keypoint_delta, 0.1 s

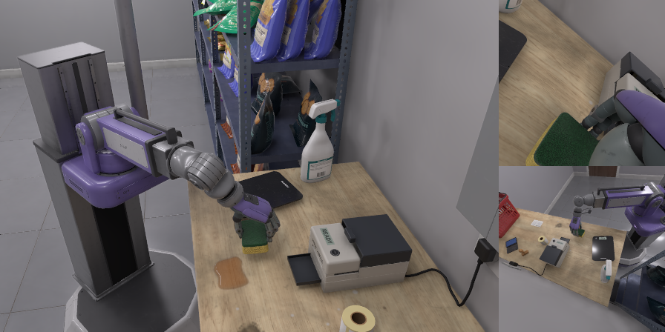R 13 709 808, 0 100 0, 99 0 12, 52, tips 16 12 123, 21 80 123, 4 78 123, -13 75 120, -28 75 107. Camera 1632, 0 54 84, 100 1 0

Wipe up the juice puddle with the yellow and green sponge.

R483511471515499503484500497t500505499i500498500m500499500r500498500
